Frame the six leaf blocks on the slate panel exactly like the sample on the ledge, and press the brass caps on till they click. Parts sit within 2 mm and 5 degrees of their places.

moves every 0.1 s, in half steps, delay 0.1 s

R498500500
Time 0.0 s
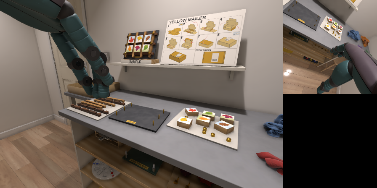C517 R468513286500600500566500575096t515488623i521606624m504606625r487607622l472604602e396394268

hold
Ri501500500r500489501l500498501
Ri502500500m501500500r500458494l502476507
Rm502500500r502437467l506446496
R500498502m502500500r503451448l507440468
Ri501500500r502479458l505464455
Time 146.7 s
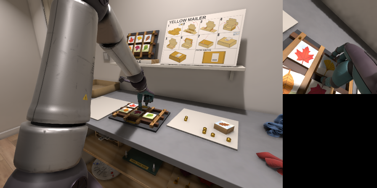C517 R498574423499600501549500587037t515511625i515581626m507545562r490542556l478542551e466474326

Ri500502500m500499502r500500502l500499501
hold
R500496498l500500501
R503474497
R512454490500496500500
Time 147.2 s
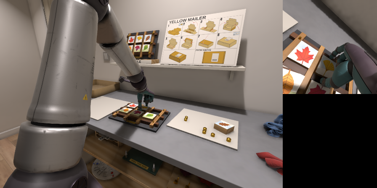C517 R498574423499600501549500587041t515508625i515584626m507544564r490542558l478541552e466474326

R542450474500486500500t500501500m500500503r500500502l500500501
R577462455500476500500m500500506r500500503l501497503e551492454
R607478443500468500500m500500506r500500504l501498504e561498456
R616488437502462500500m500500506r500500503e573506459
R618494436502460500500e582512461
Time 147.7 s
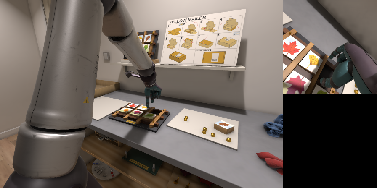C517 R510566417499600500538500593040t515509625i515584626m507544570r490541561l478539555e474472318

R620496436500460498500r500500502l500500502e589518460
R621496434500460498500m500500501r500500502
R621496434500460498500
R621496432500462500500r500499501l501500502
R621496434500462500500r500499501
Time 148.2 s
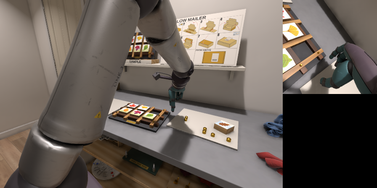C517 R537565403499600500508500600040t515509625i515584626m507544574r490542564l478539558e493477309

R619498434500462500500r500499501
R619498434500460500500
R619498434500460500500r500500501
R618498436500462500500
R618500436500462498500
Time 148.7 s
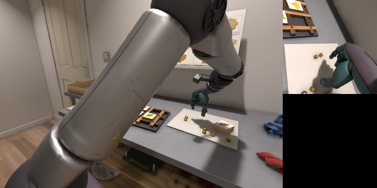C517 R564565389499600500477500597040t515509625i515584626m507544574r490540566l479539559e513488305

R612502438500464498500
R584522453500472500500
R547542471500484500500
R517538489
hold
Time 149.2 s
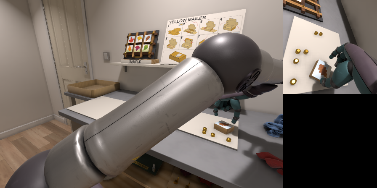C517 R586568377499600501454499589040t515509625i515584626m507544574r490541566l479539559e529507307

hold
R498500500
hold
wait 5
R496508501t500497500i500504500
R496518501
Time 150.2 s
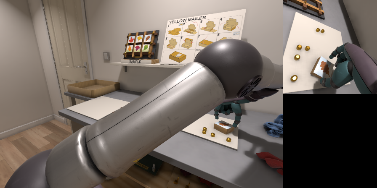C517 R587571377500600500454500589040t515509625i515584626m507544574r490541566l479539559e529508307

R496524499t500497500
R497524497
R498516498
hold
R498500500
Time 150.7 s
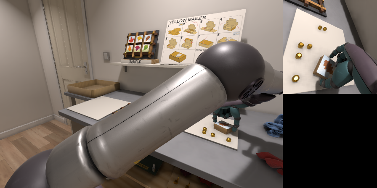C517 R587576377500600500454499589045t515506625i515588626m507544574r490541566l479539559e530509306

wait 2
Rt500504500i500497500
hold
Rt500504500i500497500
Rt500503500i500496500
Rt500503500i500496500
Rt500503500i500496500
Rt500503500i500496500
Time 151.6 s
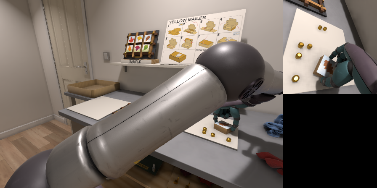C517 R587576377500600500454500589036t515511625i515581626m507544574r490541566l479539559e530509307

Rt500503500i500495500
hold
Rt501510499i501490499m500500498r500500497l500500498
Rt501517498i501484498m500500497
Rm500500497r500500497l501500497
R498486500t501519497i502481496m500500497r500500497
R498462500m500500497r500500497l501501497
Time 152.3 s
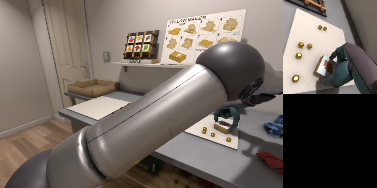C517 R587576377500600500454500589033t515513624i514579626m507544571r490540563l479539557e530509306

R491442502500506500500i502481497m500500497r500500497
R482436508500516500500i502482497m500500497r500500497l500500498
R470448514500528500500m500500497l500500498
R461470518500538500500m500500497r500501497l500500498
R455488519500542500500
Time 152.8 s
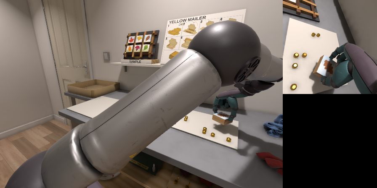C517 R583565379500600500464500593033t515513624i515579625m507544566r490540559l479540553e526502305

R453496520500544500500m500501498l500501499
R452498522500544500500
R454496523500546500500r499501499l500501499
R454496523500546500500
R455498521500546498500
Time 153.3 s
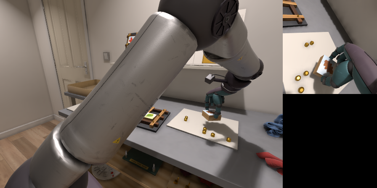C517 R573564384499600500499500600033t515513624i515579625m507545563r490542556l478541551e513488303

R453498520500544498500
R453498520500544498500
R454496523500544500500
R454496523500546500500
R454496523500546500500
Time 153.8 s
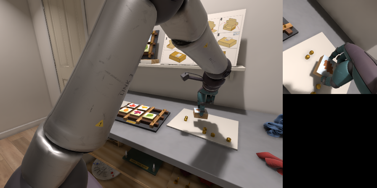C517 R563564389500600500534500594033t515513624i515579625m507545563r490542556l478541551e499479306

R453498520500546500500
R455498521500546500500
R455498521500544500500
R454498523500544498500
R454496523500546498500
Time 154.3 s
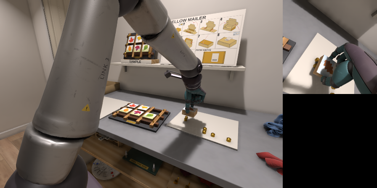C517 R553564394500600500564500576033t515513624i515579625m507545563r490542556l478541551e483474313

R455498521500546500500
R455496521500546500500
R455498521500546500500
R454496523500546500500
R454496523500546498500
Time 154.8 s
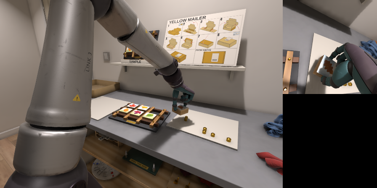C517 R542564399500600500587500549033t515513624i515579625m507545563r490542556l478541551e469473322

R454498523500546498500
R455498521502546500500
R456498521502546500500
R456498521500546500500
R455498521500546500500
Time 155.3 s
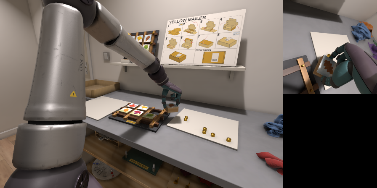C517 R532564404500600501599499515033t515513624i515579625m507545563r490542556l478541551e458476330

R455498521500546500500
R455498521500546500500
R455498521500544500500
R455498521500544500500
R457498519500544500500
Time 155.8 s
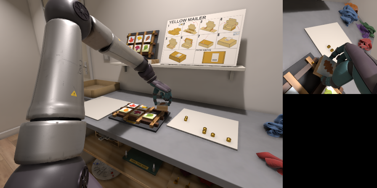C517 R522563410501600500598499479033t515513624i515579625m507545563r490542556l478541551e451481340

R456500521500546502500
R464512517500538502500
R475532511500526500500
R487538503
R496524499500504500500
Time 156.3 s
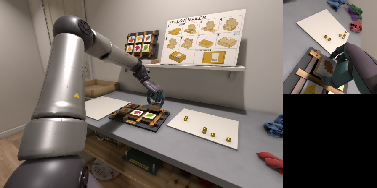C517 R514567414501600500588499452033t515513624i515579625m507545563r490542556l478541551e448489349

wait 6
R501498496
hold
hold
R504504499493502505500
R508508500486502509500
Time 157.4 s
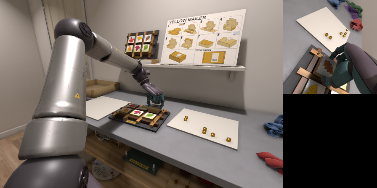C517 R514569414501600500588499452033t515513624i515579625m507545563r490542556l478541551e448490350

R508512500
R506510499493500505500
R502506500
R502504500502500500500
R499512496509500496500
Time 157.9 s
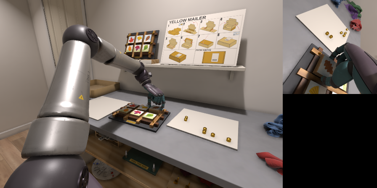C517 R515571414497600493587499451033t515513624i515579625m507545563r490542556l478541551e451493354

R496520491516500491500
R496520491514500493500
hold
hold
hold
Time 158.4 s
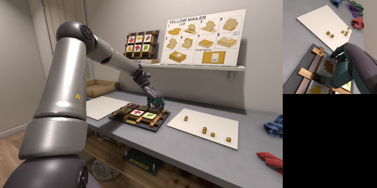C517 R514573414501600500587499451034t515512624i515578625m507545563r490542556l478541551e448491352

hold
R499498496
R499488496
R501480496
R501474496
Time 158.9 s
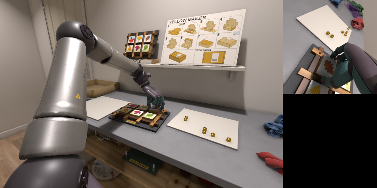C517 R514572414501600500587499451034t515512624i515578625m507545563r490542556l478541551e448491352

hold
hold
R500496498
hold
hold
R500500498501500504500
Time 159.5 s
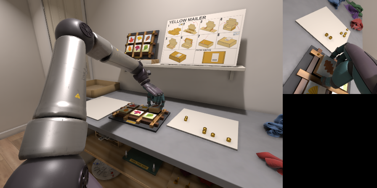C517 R515570414500600500587500451034t515512624i515578625m507545563r490542556l478541551e448490351

R500500498500500510500
R502502498499502516500
R504504499498502520500
R504506499498502518500
R504504499499500516500
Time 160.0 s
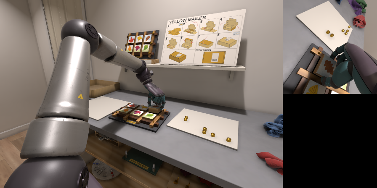C517 R515570414491600499586508450034t515512624i515578625m507545563r490542556l478541551e452490351

R502504498500500510500
R500506498
R502506498
R502506500502500498500
R498510498509500496500
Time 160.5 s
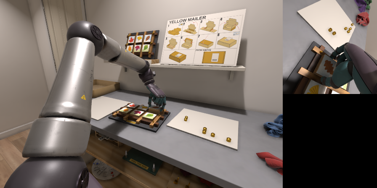C517 R515572414485599499586513450034t515512624i515578625m507545563r490542556l478541551e455491352

R495516493516500491500
R496514491
R497508493507500495500
hold
hold
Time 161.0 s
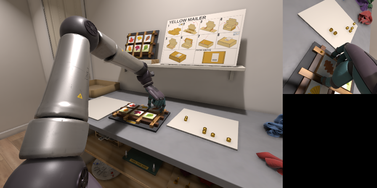C517 R515574414490599507586512451034t515512624i515578625m507545563r490542556l478541551e452489350

hold
R499502496
R499498496
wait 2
Rt501515498i501487498r500501500
Rt500505500i500496500
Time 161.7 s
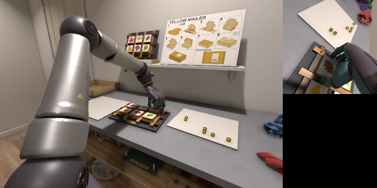C517 R515574414490599506586512451034t515512624i515578625m507545563r490542556l478541551e452489350

Rt500499500i500501500r500499500
R500498498t500497500i500503500r500499500
Rt500496500i500504500
hold
Rt500499500
Ri500502500
R500496498i500502500
R501480496i500502500
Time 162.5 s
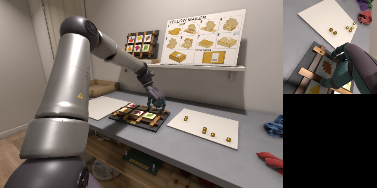C517 R515574414489599506586512451041t515507624i515582625m507545563r490542556l478541551e452489350

R508464493500498500500i500502500m500500501
R534458483498492498500t500501500m500499505r500498503l501498502
R564466469497484493500m500500506r500499506l500498505
R589480460496478491500t500501500m500500506
R598492454496476491500m500500505r500500503l500500503
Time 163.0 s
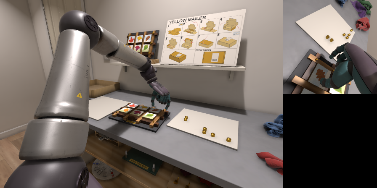C517 R522567411491600505589510456041t515508624i515584625m507544568r490540561l478539555e454486347

R602500453496474491500m500499504r500500502l501500502
R602502453498474491500m500499503r500500502
R600508454498474489500r500500502l501500502
R591516456498478489500r500500502
R562530469499484494500r500500502l500500502
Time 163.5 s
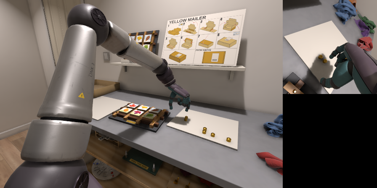C517 R545568401498600501597502475040t515508624i515584625m507543574r490540564l479539558e461484344

R531540482
R510532494500498498500
hold
hold
hold
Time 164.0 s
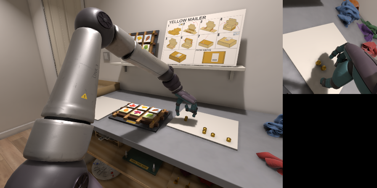C517 R551574398500600500598500480040t515508624i515584625m507543574r490540566l479539560e464485345

Rt501506500i500494500
Rt501512500i500488500
Rt500511500i500488500
Rt500510500i500490500
Rt500508500i500495500
Rt500502500i500497500
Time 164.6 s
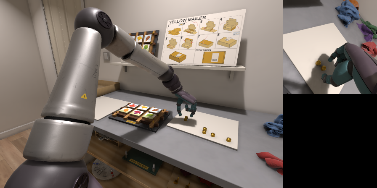C517 R551574398500600500598500480021t515521624i515571625m507543574r490540566l479539560e464485345

Rt500503500
Rt500506499i500492499r500500499l500500499
R500500498t500502500i500499500r500500501l501500500
R500510498
R500520498r500500501l500500501
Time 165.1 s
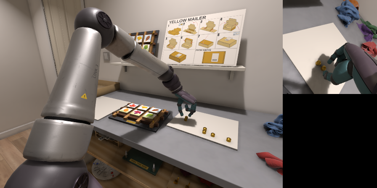C517 R551574398500600500598500480011t515528624i515564625m507543574r490540566l479539559e464485345

R500526498
R500526498t500499500
R501518496
hold
hold
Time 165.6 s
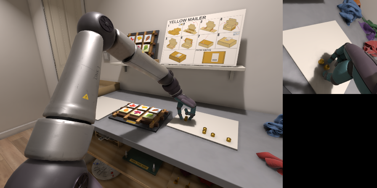C517 R551579398500600500598500480014t515526624i516567625m507543574r490540566l478539560e465487348

hold
Rt500505500i500496500
hold
Rt500505500i500495500
Rt500504500i500495500
Rt500504500i500495500
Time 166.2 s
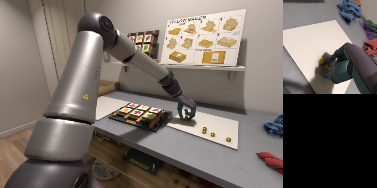C517 R551579398500600500598500480008t515530624i516563625m507543574r490540566l478539560e465487348

Rt500504500i501495500
Rt500501500i500498500
Rt500505498i501494498m500500499r500500499l501500499
Rt501510497i501490497m500500497r500500497l501500497
Rt501512496i502489496
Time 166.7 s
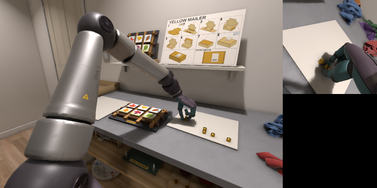C517 R551579398500600500598500480004t515532625i516559626m507543574r490540566l479539560e465487348

R500496498m500500497r500500497l501500497
R500476498t501512496i502489496m500500497r500500497l501500497
R495452497500498500500t501510497i501490497m500500497r500500497
R470434489500490500500t501506499i501494498m500500497r500500497l500500498
R439432480500480500500t501505499i501495498m500500497l500501498
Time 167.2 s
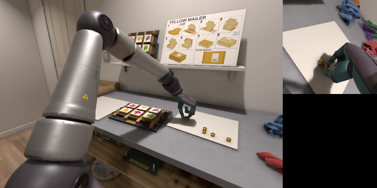C517 R551576398500600500598500480002t515534624i516559625m507544569r490540561l479539555e464486346

R408448472500470500500m500501498r500501498l500501499
R391470466500464500500i500495499l500501500
R381486462500460500500r499502500
R378490461500460500500
R378492461500460502500
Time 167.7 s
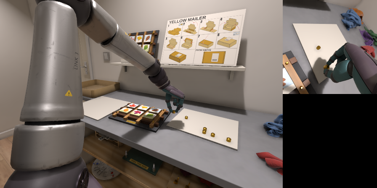C517 R532566392500600500600500502003t515533624i516559626m507544566r490541559l479540554e455474326

R385498465500462502500
R416518473500474502500
R452534483500484500500i501494498m500500501
R481532492
hold
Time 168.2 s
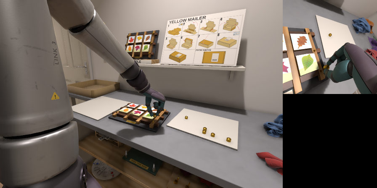C517 R510568385500600500596500527003t515533624i516559626m507544566r490542559l479540554e452468308

R498504498500500502500
hold
hold
R503506497
R503514495
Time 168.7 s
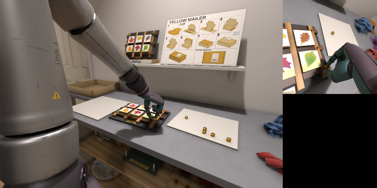C517 R509570385500600500596500528003t515533624i516559626m507544567r490542559l479540554e452468308

R503518495
R503516497
R501510496
R500504498
hold
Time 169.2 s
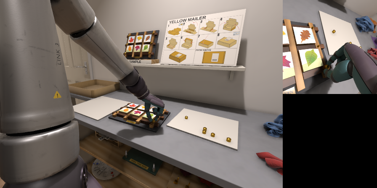C517 R509573385499600500596501528003t515533624i516559626m507544567r490542559l479540554e452469311

hold
Rt501504499i501496499
Rt500502500i500499500
Rt500499500i500501500
Rt500497500i499503500
